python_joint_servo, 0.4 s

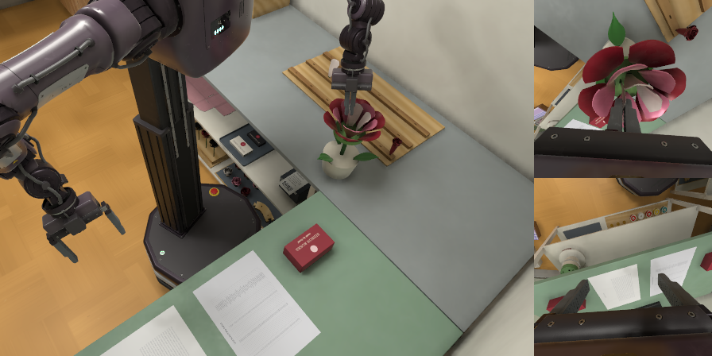R joints -42 102 -81 118 60 -10 104, 69 -450 959, 42 0 -91, 42 89 19, 110. L joints 31 77 -56 123 -54 -20 51, 395 248 1017, 27 -22 -94, 92 36 17, 3. Torso joints 915. Base. Camera 569 -635 1822, -25 54 -81, 85 52 8
right.servo_j([-0.726, 1.782, -1.422, 2.065, 1.041, -0.177, 1.824])
right.gripper.move(0.110)
left.servo_j([0.548, 1.345, -0.974, 2.143, -0.940, -0.353, 0.894])
left.gripper.move(0.003)
torso.move(0.915)
base.move(0.000, 0.000, 0.000)

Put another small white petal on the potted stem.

right.servo_j([-0.726, 1.782, -1.422, 2.066, 1.041, -0.178, 1.823])
left.servo_j([0.524, 1.331, -0.990, 2.112, -0.896, -0.363, 0.855])
left.gripper.move(0.000)
